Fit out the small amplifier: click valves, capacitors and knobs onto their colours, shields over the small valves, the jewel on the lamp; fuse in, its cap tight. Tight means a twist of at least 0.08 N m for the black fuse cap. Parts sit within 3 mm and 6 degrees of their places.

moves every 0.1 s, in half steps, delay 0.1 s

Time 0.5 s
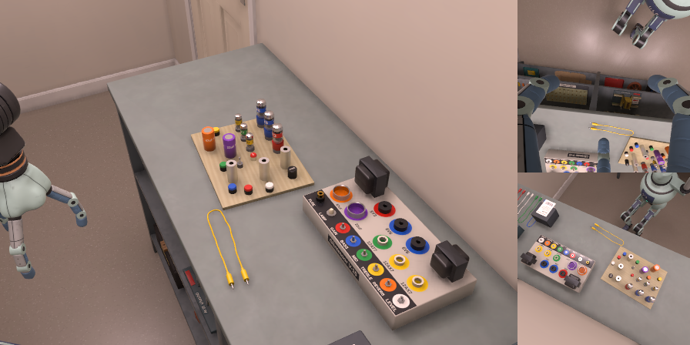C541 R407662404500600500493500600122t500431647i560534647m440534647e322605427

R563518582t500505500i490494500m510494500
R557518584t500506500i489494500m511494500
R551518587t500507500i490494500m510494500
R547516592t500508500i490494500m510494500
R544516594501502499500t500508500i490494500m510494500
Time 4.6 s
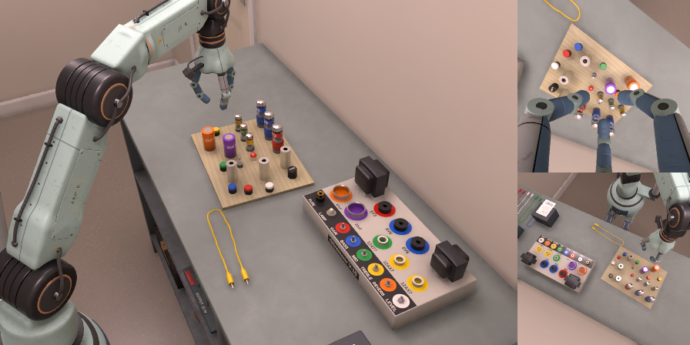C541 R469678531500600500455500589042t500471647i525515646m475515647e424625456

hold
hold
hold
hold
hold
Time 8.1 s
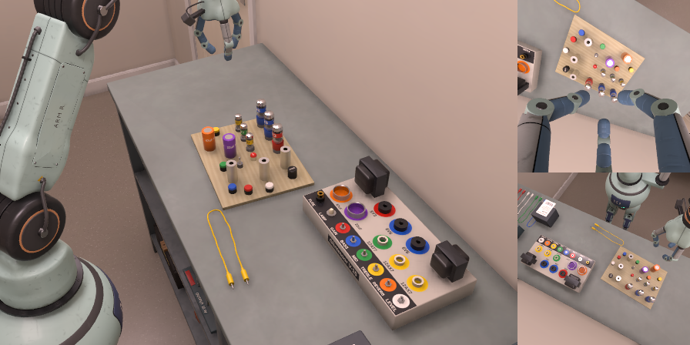C541 R477653539506600506470496595043t500471647i525515646m475515647e427586462

R541580544511526489500
R540580542511526489500
R540580542510526487500
R541580544508526489500
R541580544508524489500
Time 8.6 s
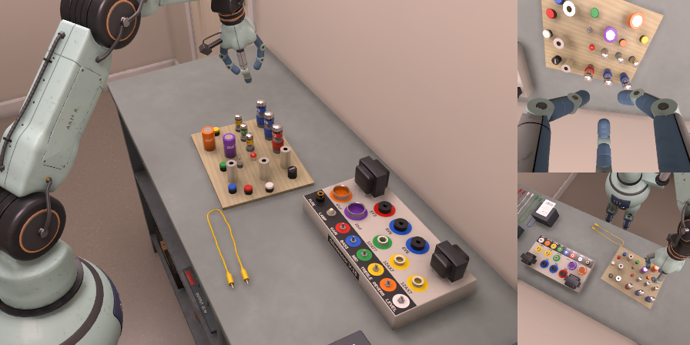C541 R488675551518598511493490599043t500471647i525515646m475515647e433596471

R540582542507522487500
R538584541506520489500
R536582538506516491500
R526570528
R516554515
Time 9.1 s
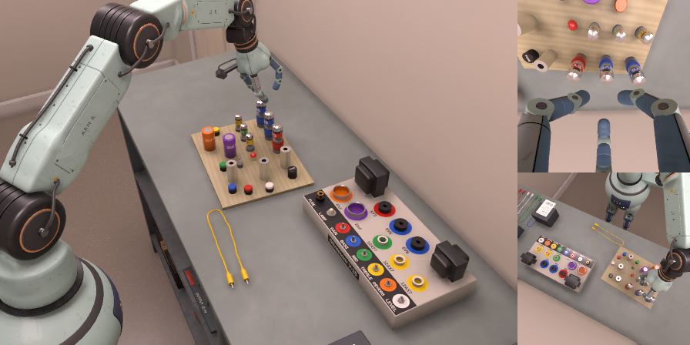C541 R497695560527596512507486599043t500471647i525515646m475515647e437610480

R507528507
R501510501
hold
hold
R500520500
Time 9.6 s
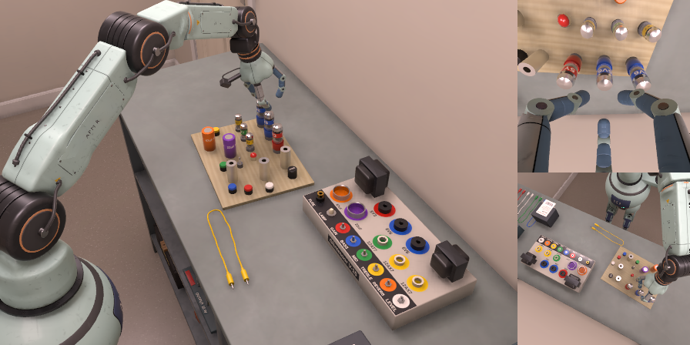C541 R499700562527595513507485599043t500471647i525515646m475515647e439615482

R499542501
R499562501
R500566500
R500558500
R500540500
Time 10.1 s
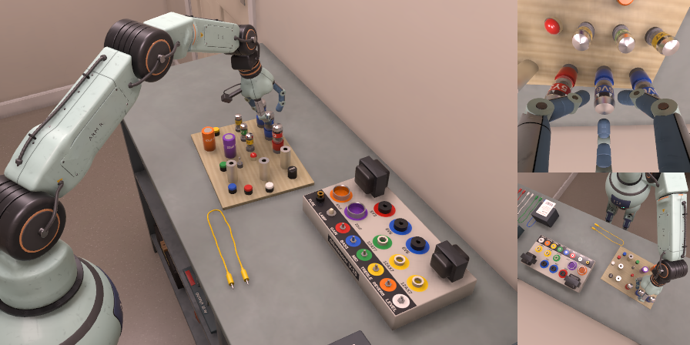C541 R498714562527595512507485599043t500471647i525515646m475515647e440620484

R500518500
hold
R500500500
Rt500512500i490494500m511494500
hold
Rt500508500i493496500m507495500
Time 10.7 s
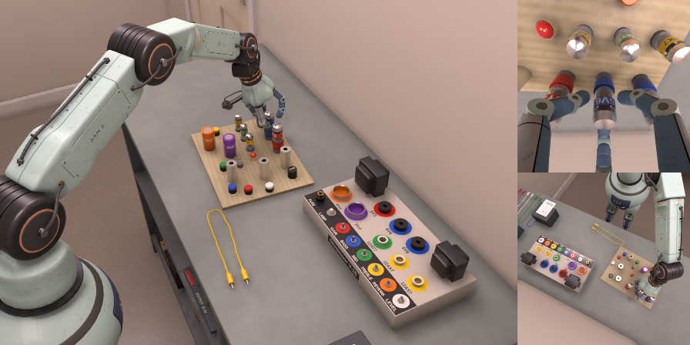C541 R498717562527595513507485599039t500473647i524514647m476514647e440622485

Rt500504498i495497497m506496497
Rt500509495i488493493m512493493
Rt500515492i482489489m518490489
R500488500
R500468500
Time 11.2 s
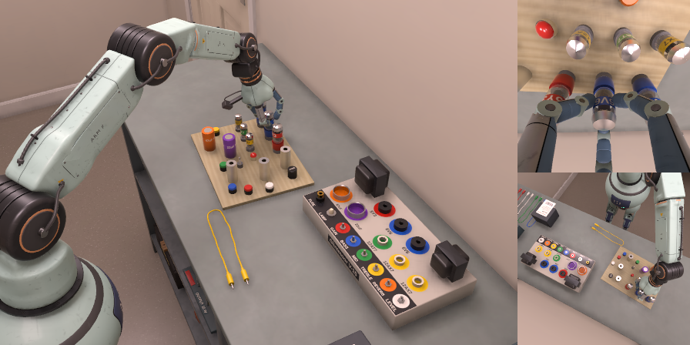C541 R498717562527595513507485599024t500480646i518510646m483510646e440622485

R503440497
R506414491
R514406477
R528410460
R542428440
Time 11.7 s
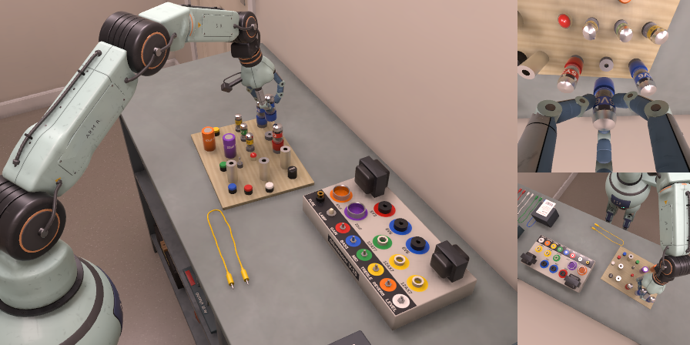C541 R500700560527595513507485599023t500480646i518510646m484510646e439614481

R552448428
R559468418500502500500
R562482415
R563492413
R563498413
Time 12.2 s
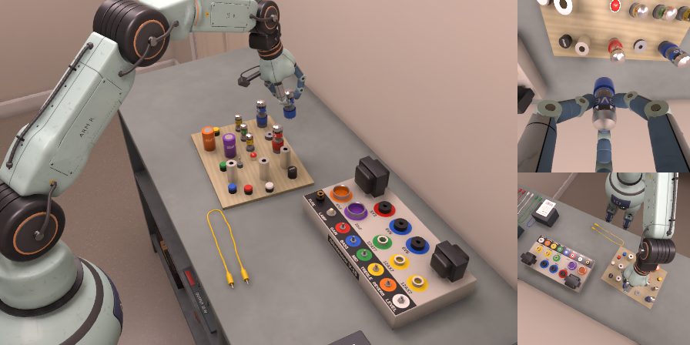C541 R514688540527595513508484598023t500480646i518510646m484510646e443602468

R563500413
R562500412497502500500
R562498412
R563500413
R563500413i483489490m515490491
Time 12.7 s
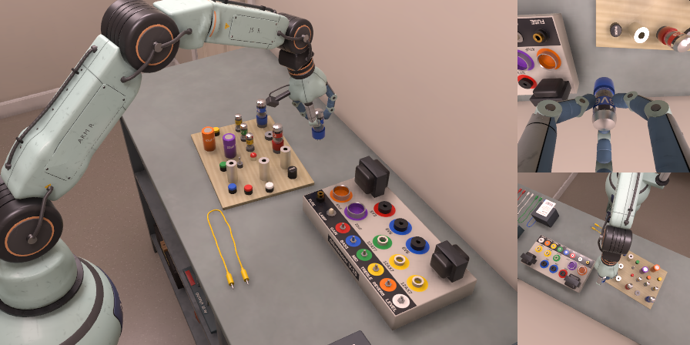C541 R531687517527596512509485599023t500480646i518510646m484510646e450599457

R563500413
R562500412
R562500412
R563500413500502497500
R563500413
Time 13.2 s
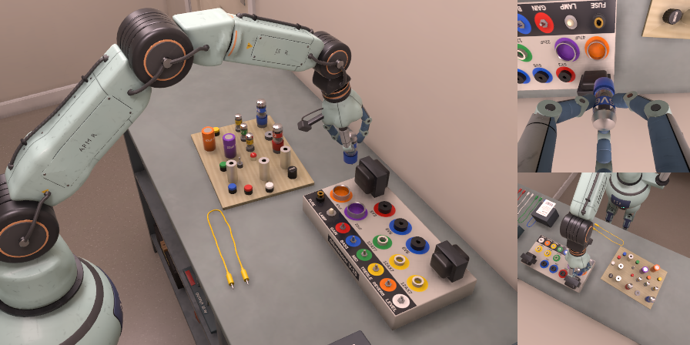C541 R548687493527596512509485599023t500480646i518510646m484510646e458600447

R562502412
R562504412
R562508415
R563512413
R562518415500502500500
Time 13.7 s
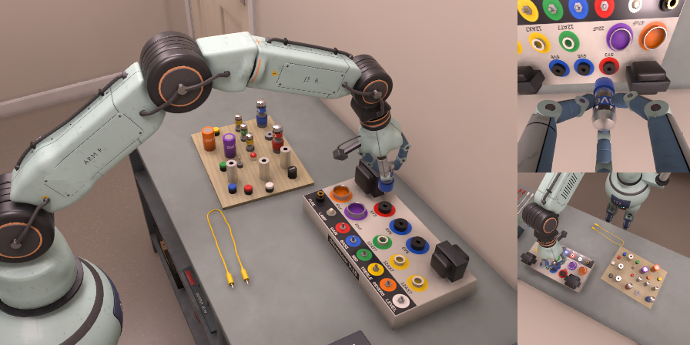C541 R565688469528595512510485598023t500480646i518510646m484510646e467606437

R560526416
R550534429
R534542455
R518534476
R506516491
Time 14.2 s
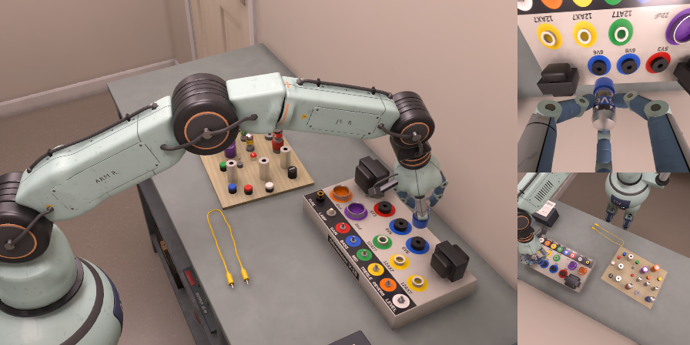C541 R579696450527596512510485598023t500480646i518510646m484510646e477620429

R501502499i483488490m514490492
hold
hold
R500520500496500507500
R501538499492500511500
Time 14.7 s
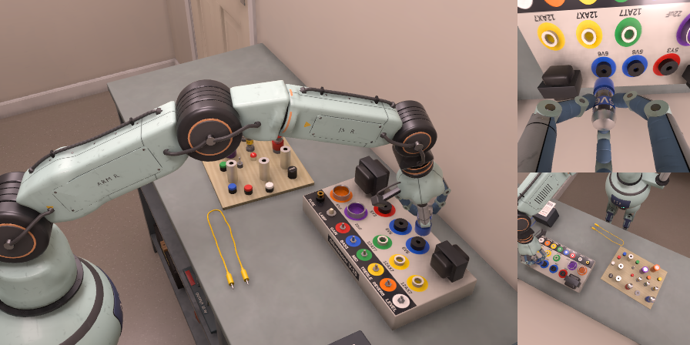C541 R579699449528595512510485598023t500480646i518510646m484509646e478621428

R501538499494500509500
R500522500
R499516501
R500516500
hold
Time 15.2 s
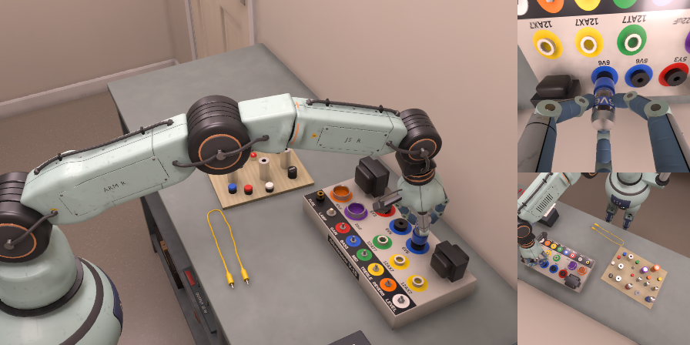C541 R579705449522597508511489599023t500480646i518510645m484509646e481630429

R500510500
hold
hold
R501510501t501518490i480486488m519489489
R501512501t501528483i470480477m530483478
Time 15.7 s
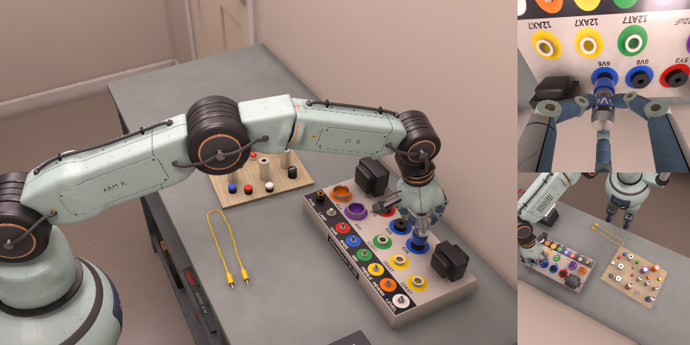C541 R579706448523597508511489599023t500480646i517510645m483509646e481630429

R501516501t501531480i466478471m534480473
R501520501i466477471
R501524501t501530481
R501528501t501530481
R501528501t500529482i465479472m535479470
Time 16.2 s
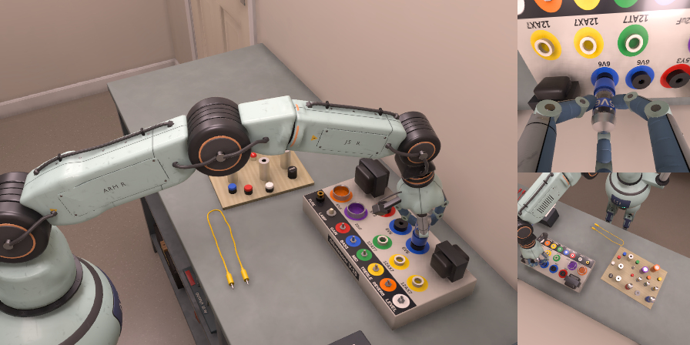C541 R580707448523597508511489599022t500482645i517510644m484510645e481631429

hold
hold
R501514501t500523488i472483481m528483480
R501508501t500508496i489493495m511494495
R501506501t500499500i501500500m499500500
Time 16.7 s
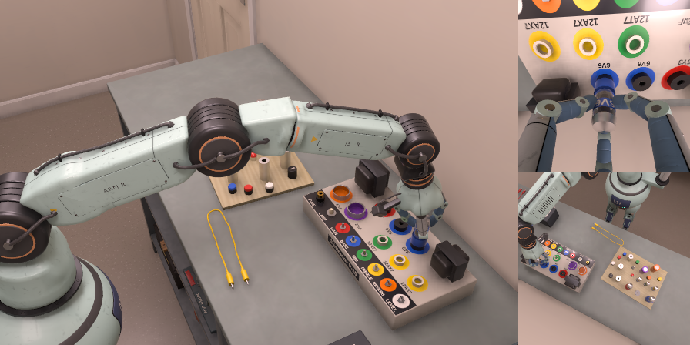C541 R579708448522597508511489599023t500481645i517511645m484510645e481631429

R501504501t500497500i502501500m498501500
R501486501t500497500i503502500m497502500
R501460501i502501500
R497426506t500499500
R489410514t500497500i502501500m496502500
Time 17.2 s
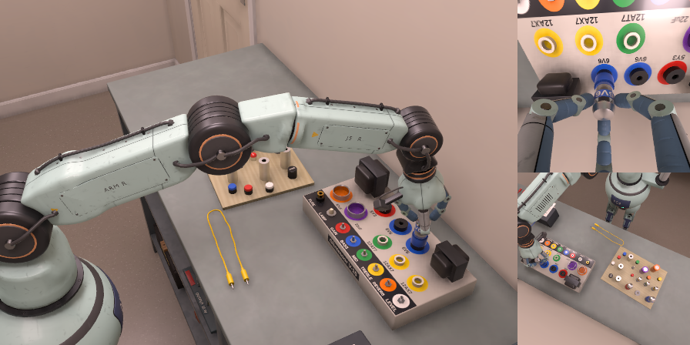C541 R580702449522597508511489599030t500477645i520513645m481512646e481630429

R468432544t500496501i503501501m495502501
R451462572500498503500t500495501i504502501
R441480588501496501500m497502501
R438490591i503501501
R437494589501498501500t500498500
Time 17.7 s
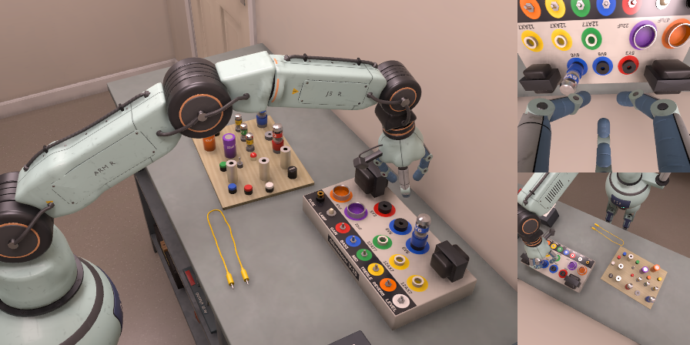C541 R569688465522597509510489599040t500472646i524514646m476514646e473615435

R438496591503496503500
R438496591m499500500
R438498591501496501500
R438500591501496501500
R440500589504496501500
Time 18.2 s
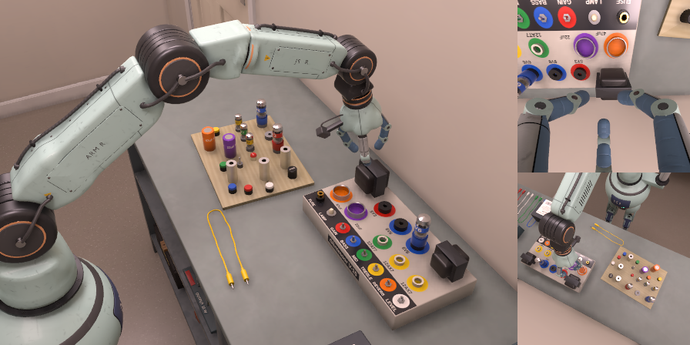C541 R552687489521597511507487599043t500470646i525515646m475515647e463606445

R438500591504496501500
R438500591503496503500
R440502589503496503500
R440502589503496500500
R440500589503496500500
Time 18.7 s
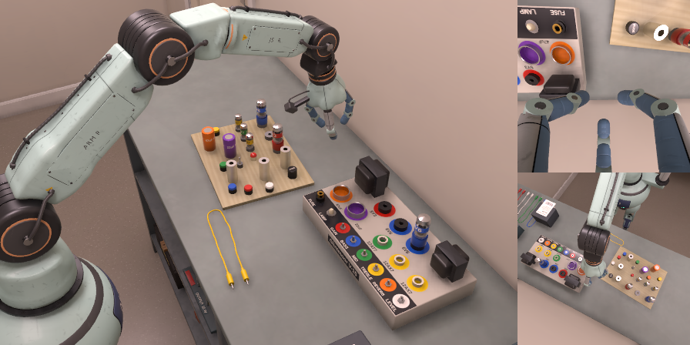C541 R535687514520597514504485599043t500470646i525515646m475515647e456603455

R440500589503496503500
R440500589503496503500
R440500589504496501500
R438502591504496501500
R440504589501496501500
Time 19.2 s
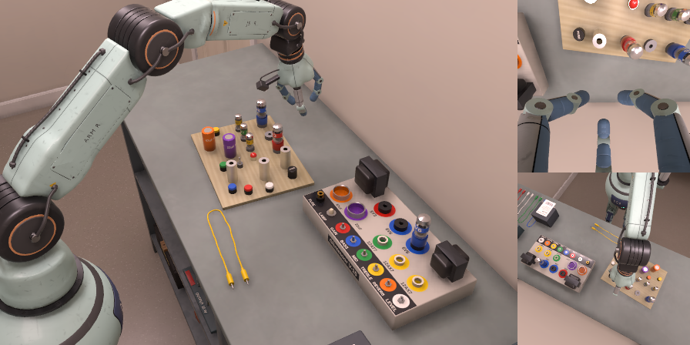C541 R519687538518597517500482598043t500470646i525515646m474515647e449605466

R440508589501496501500
R440512589503496500500
R440518589503496500500
R441524588
R444540582503498503500
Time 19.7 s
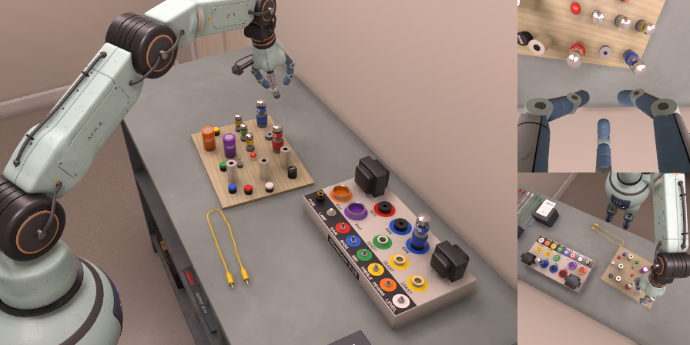C541 R502690563517597519497481598043t500470646i525515646m474515647e443614479

R451552572
R468558550503498500500
R483554528
R493532510
R499512501
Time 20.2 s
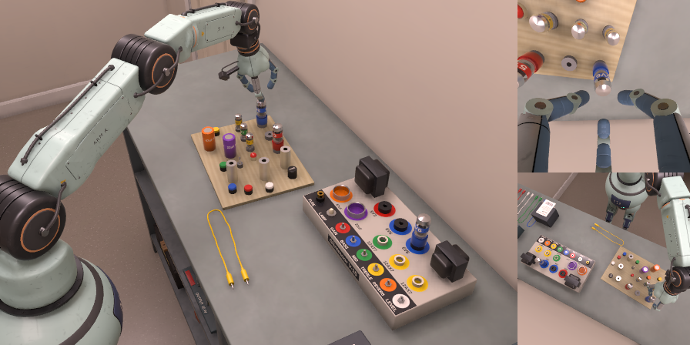C541 R493704577516597520496480598043t500470646i525515646m474515647e440630489

hold
hold
R500516500
R499534501
R500548503
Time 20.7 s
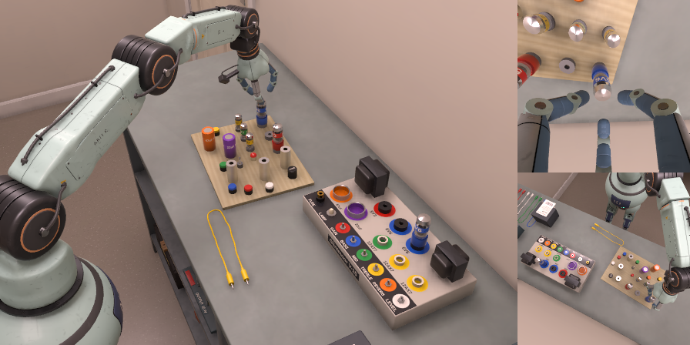C541 R493707577516596521496480598043t500470646i525515646m474515647e440631489

R501550501
R500542500
R500528500
R500514500
hold
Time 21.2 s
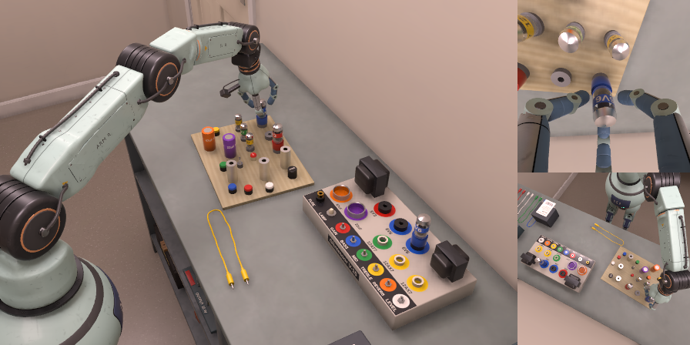C541 R493717577516597521496480598043t500470646i525515646m474515647e440636491

hold
Rt500505500i495497500m505497500
Rt500511500i490494500m511494500
Rt500511500i490494500
Rt500501500i497498499m503498499
Rt500504498i492495496m508496496
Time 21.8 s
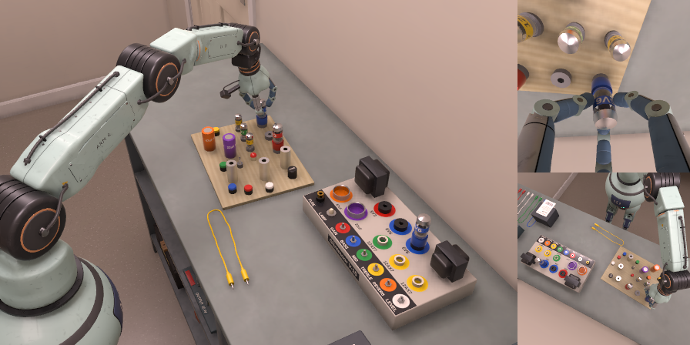C541 R493717577516596521496480598027t500479647i519511647m482511647e440636491

Rt500510494i485491491m515492491
R500496500t500515493i482490490m518490490
R500478500t500512495i485492493m513492493
R501456499t500509497i489494495m510494495
R506428491
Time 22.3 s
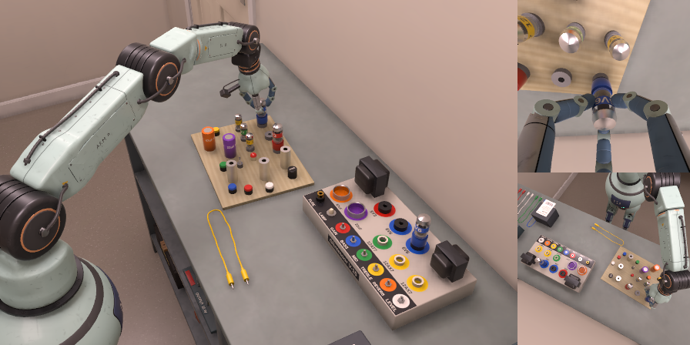C541 R493714577516597521496480598024t500479645i517510646m483509645e440633490

R514414480
R528416457t500509496
R542430438
R552448425499502501500
R557462419
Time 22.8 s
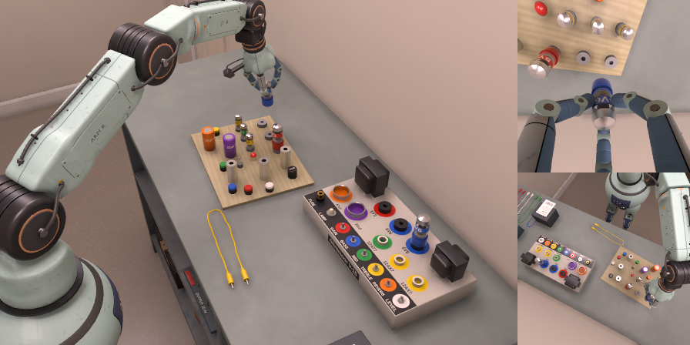C541 R499696569516596521496480598024t500479646i517510646m483510645e442620483

R559474415499504499500
R559482415
R560486413500502500500
R562490412499504501500
R562494412
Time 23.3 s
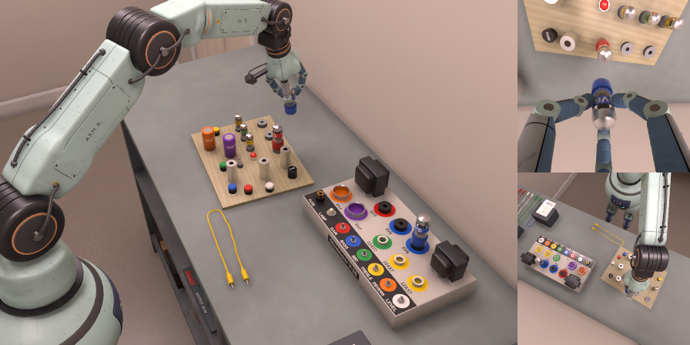C541 R514689546517596520498480598024t500479646i517510646m483510645e447608470

R560498413500504500500
R560500413i489493494m509493495
R559500412499504499500
R560498413
R560500413500504500500
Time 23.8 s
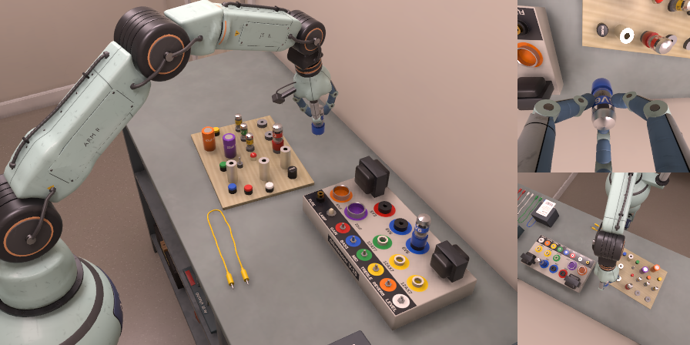C541 R531688522517597520502480598024t500479646i517509646m483509646e454603458

R562500412500504500500
R562500412497504500500
R562502412
R562504412500504500500
R562506412
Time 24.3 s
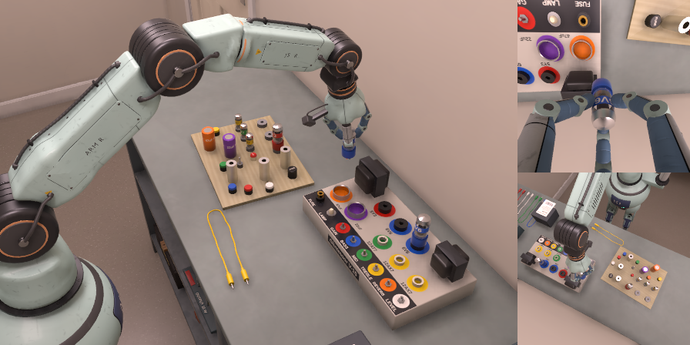C541 R547688498518597518504481598024t500479646i517509646m483509646e461605448

R560508413
R559512415499502499500
R559518415499504499500
R557530419
R553542426
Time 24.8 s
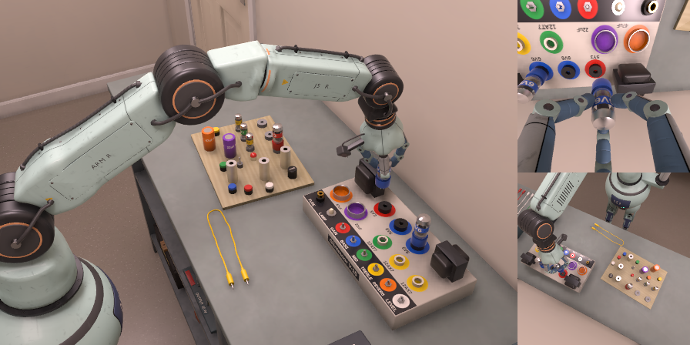C541 R565692473518597518507480598024t500479646i517509646m483509646e473616436

R539548446
R522546469
R508530489t500510495i490493495m509494496
hold
hold
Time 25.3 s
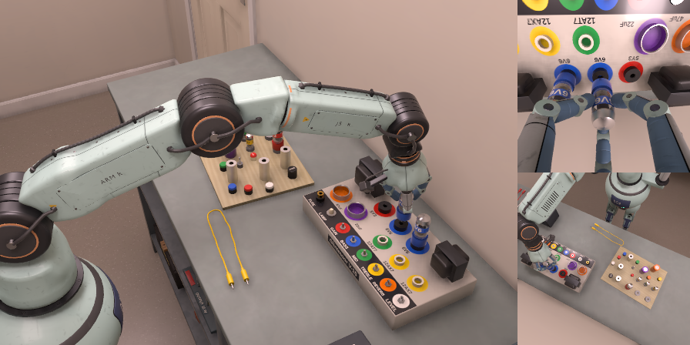C541 R573702462518597518507480598024t500479646i517509646m483509646e478624433

hold
R500506503494500503500
R500512503492500506500
R501516501493500504500
R500516500
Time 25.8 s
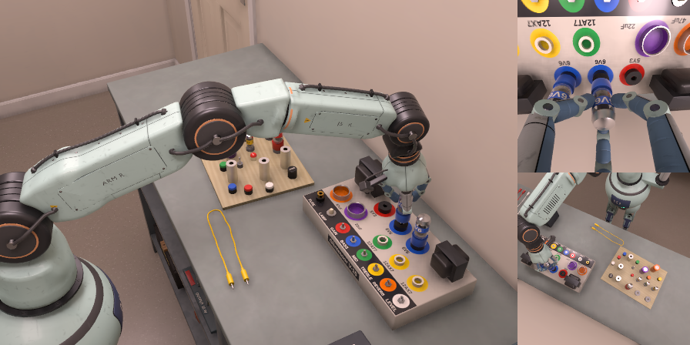C541 R572703463516598515508484598024t500479645i517509646m483509646e479627434

R500514500
R500514500
R500514500t500511495i489491494m511493495
Rt500513495i487490493m513492494
Rt500514494i485489492m515491492
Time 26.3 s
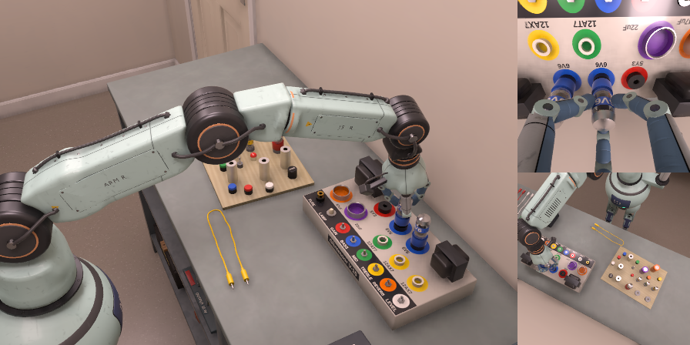C541 R573706463516598514508485599024t500479645i517510645m483509646e479628434

hold
Rt500517491i481486488m519488489
R501510501t500527484i470480477m530482478
Rt500530481i466478472m534480473
R500514503
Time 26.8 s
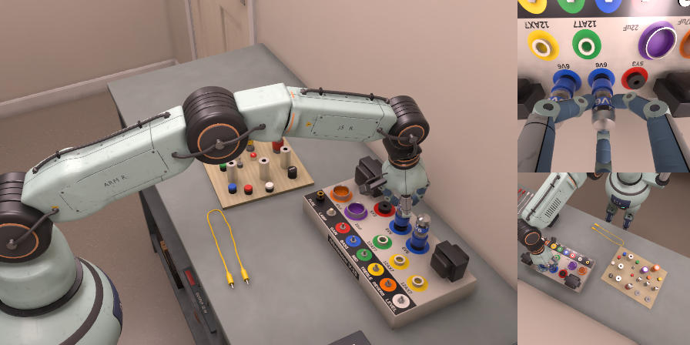C541 R573706463516598514508485599023t500480645i516509645m483509645e479629434

R500520503
R501524501m534479473
R501528501
Rt500527483i465479471m535479470
hold
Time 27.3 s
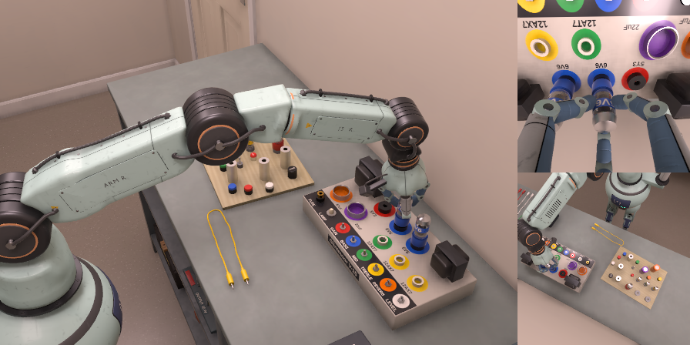C541 R572708463516598513508485599022t500481644i516510645m484510645e480630435

hold
R501512501t500521489i472483481m528483480
R501506501t500508497i490493495m511494495
R501506501t500499500i501500500m499500500
R501502501t500497500i502501500m498501500
R501484501i502501500m498501500
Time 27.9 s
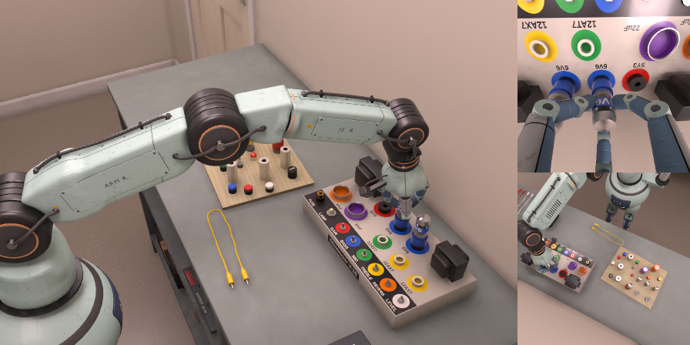C541 R573707463516598513508485599024t500480645i517511645m483510645e480629435

R501456501i501501500
R497422503
R490408507t500497500i503502500m496503500
R471424536t500496501i505502501m495503501
R447456565500500503500t500495502i505502501m495503501
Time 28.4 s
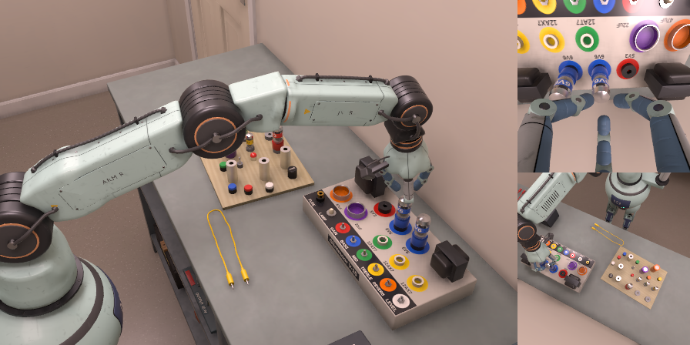C541 R572693464516598513508485599030t500477644i519512645m480511645e478624435

R435482582i504501501m496502501
R431494587t500498501
R430500585
R428500587500498503500t500499500
R428500587i501501500
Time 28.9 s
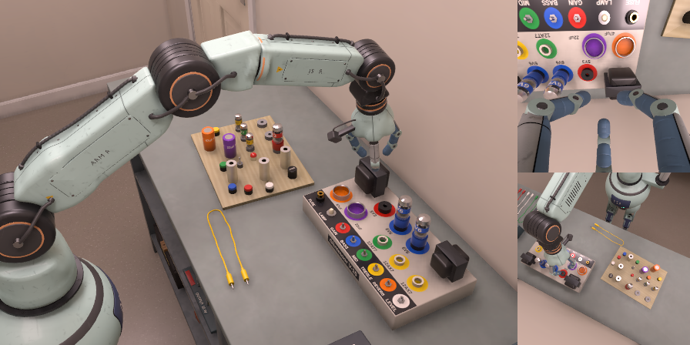C541 R554687486515598513508485599041t500472646i524514646m475515647e465608446

R430502588
R431500587499498501500
R428502587
R430502585500500503500
R430504585500500503500
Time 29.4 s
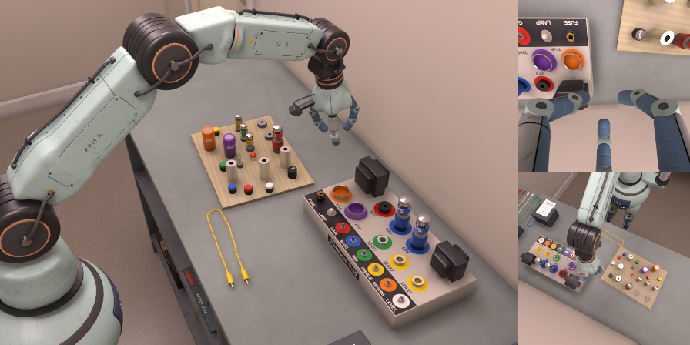C541 R536687508514598512507486599042t500471646i525515646m475515647e457603454

R433508585
R433510585500498503500
R431518587
R431524584
R435538580
